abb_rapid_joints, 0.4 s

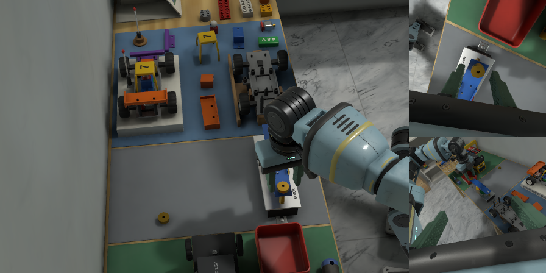R joints 108 30 -30 123 -82 80 16, 409 -38 1157, 15 87 -48, 97 -22 -10, 110. L joints -25 101 60 115 -84 89 152, 431 427 889, 0 0 -100, 88 47 0, 44. Torso joints 329. Base. Camera 373 1171 1887, 18 -63 -75, -97 -23 -5
T_ROB_R: MoveAbsJ [107.9,30.2,-29.8,122.6,-81.8,80.3,16.3], vmax, fine, tool0;
T_ROB_R: g_MoveTo 110.0;
T_ROB_L: MoveAbsJ [-24.9,100.9,59.8,114.7,-83.8,89.4,152.0], vmax, fine, tool0;
T_ROB_L: g_MoveTo 44.4;
Set_torso [328.8];
Set_base [0.0,0.0,0.0];

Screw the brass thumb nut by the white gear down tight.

T_ROB_L: MoveAbsJ [-26.0,101.0,58.5,114.6,-84.9,87.3,151.8], vmax, fine, tool0;
